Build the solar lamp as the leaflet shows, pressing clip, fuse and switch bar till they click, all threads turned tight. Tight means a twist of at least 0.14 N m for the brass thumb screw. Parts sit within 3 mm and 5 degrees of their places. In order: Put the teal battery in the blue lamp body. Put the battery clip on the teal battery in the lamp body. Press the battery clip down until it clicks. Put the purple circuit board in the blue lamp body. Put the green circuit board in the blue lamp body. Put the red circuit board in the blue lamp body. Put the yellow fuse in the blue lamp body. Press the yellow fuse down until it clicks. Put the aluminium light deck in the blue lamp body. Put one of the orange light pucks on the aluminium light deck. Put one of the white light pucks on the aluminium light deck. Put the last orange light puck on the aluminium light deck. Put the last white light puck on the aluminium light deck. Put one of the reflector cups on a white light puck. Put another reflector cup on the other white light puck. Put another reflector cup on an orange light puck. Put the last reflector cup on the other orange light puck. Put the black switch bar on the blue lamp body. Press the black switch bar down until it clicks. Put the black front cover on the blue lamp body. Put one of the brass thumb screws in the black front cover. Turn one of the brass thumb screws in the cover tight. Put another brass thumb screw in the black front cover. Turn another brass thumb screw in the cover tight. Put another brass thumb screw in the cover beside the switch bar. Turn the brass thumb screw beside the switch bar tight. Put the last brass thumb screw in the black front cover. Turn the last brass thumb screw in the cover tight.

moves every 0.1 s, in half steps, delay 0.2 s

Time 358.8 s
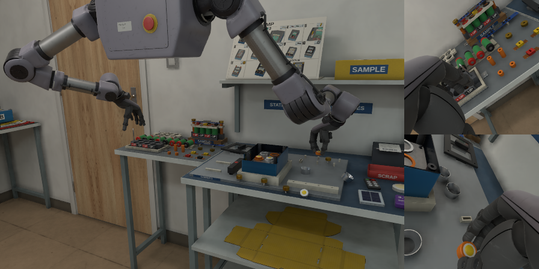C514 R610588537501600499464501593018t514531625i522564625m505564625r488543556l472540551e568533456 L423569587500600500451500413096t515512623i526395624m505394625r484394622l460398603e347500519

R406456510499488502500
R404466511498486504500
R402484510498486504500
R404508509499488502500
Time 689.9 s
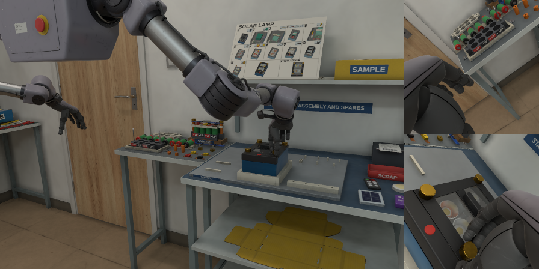C514 R566582513501600499488501599027t515526624i522568625m505568625r489540566l473538559e515521433 L358569577500600500451500413096t515512623i526395624m505394625r484394622l460398603e282500509

R502498501500392504500
R501498503498392504500t500501500i500499500m500499500
R500498504499392502500t500505500i500495500m500495500
R496498503497396501500
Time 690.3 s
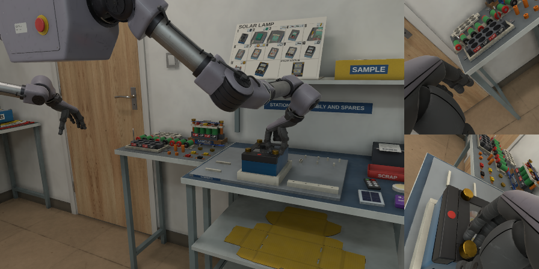C514 R566581513501600501423500564027t515526624i522568625m505568625r489540566l473538559e520519458 L358569577500600500451500413096t515512623i526395624m505394625r484394622l460398603e282500509

R495496502496428503500i500499500m500495500
R496494500496474503500t500504500i500501500m500501500
R500500496497532501500t500504500m500501500
R498502495497578501500t500504500m500502500
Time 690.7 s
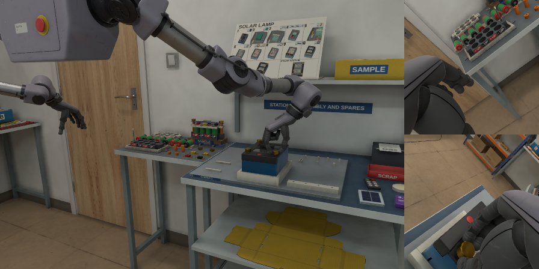C514 R566581514500600501402500520018t515531624i522566626m505563625r489540566l473538559e522511480 L358569578500600500451500413096t515512623i526395624m505394625r484394622l460398603e282500509

R497502496497604501500t500502499i500497499m500498499
R495498497501606503500t501507497i499493498m500494498r500500498l500500499
R496498500504610502500t502513495i499491498m500491497r500500497l500500497
R496498500504610502500t502515495i499491498m500491497
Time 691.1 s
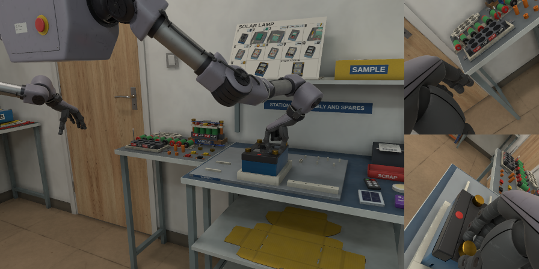C514 R566581513501600499432502573016t515534624i522566625m505564625r489540566l473538559e519520454 L358569577500600500451500413096t515512623i526395624m505394625r484394622l460398603e282499509

R496498500502610501500r500500497
R497498501502608501500r500500497l500500498
R496498503504608500500m500493497l500500498
R496498503504606500500r500500497l500500498
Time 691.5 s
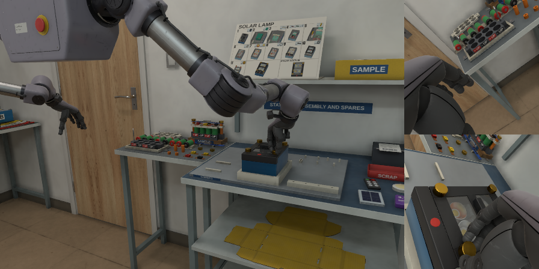C514 R566581513500600498502502600014t514534624i522564625m505563625r489540562l473538556e513521431 L358569577500600500451500413096t515512623i526395624m505394625r484394622l460398603e282499509

R498498504503606499500t503515495l500501498
R500498504501606498500
R500498504501610498500r500501497l500501498
R501498503501610498500
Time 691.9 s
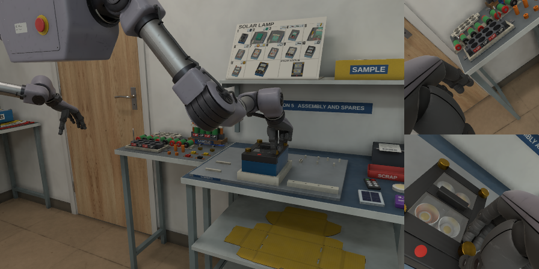C514 R565581513500600500569500573014t514534624i522564625m505563625r489540559l473538553e500531430 L358569577500600500451500413096t515512623i526395624m505394625r484394622l460398603e282500509

R503498504501610498500
R503498504498610499500r500501499l500501499
R503498504498612499500
R503498504498612499500
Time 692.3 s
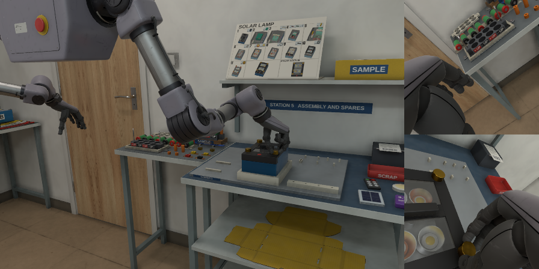C514 R565581514500600501600500506014t515534624i522564625m505562625r488542556l473539552e489540448 L357569577500600500451500413096t515512623i526395624m505394625r484394622l460398603e282500509

R504498502498612499500
R504498502498610499500t502513496i500494498m500495498r500501500l500501499
R504496500498610499500t501506498i500498499m500498499
R504496500498604499500t501500500i500501500m500501500r500499500l500499500
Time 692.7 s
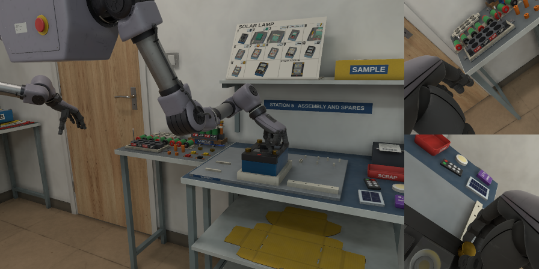C514 R565581514500600501575500434014t514534624i522564625m505562625r488542556l472540551e489539471 L358569577500600500451500413096t515512623i526395624m505394625r484394622l460398603e282500509

R503496499497574501500t500499500r500499500l500499501
R503496499497536501500i500501500m500501500
Rt501500500i500501500m500501500
Rt501499500i500503500m500502500
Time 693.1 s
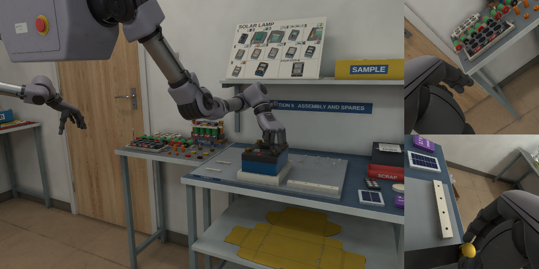C514 R566581514500600500533500406018t514531624i522565625m505563625r488542556l472539552e496532484 L358569577500600500451500413096t515512623i526395624m505394625r484394622l460398603e282500509

R500500500t501498499i500503500m500503500
Rt500498499i500502500
hold
Rt500498500r500499502l500499502
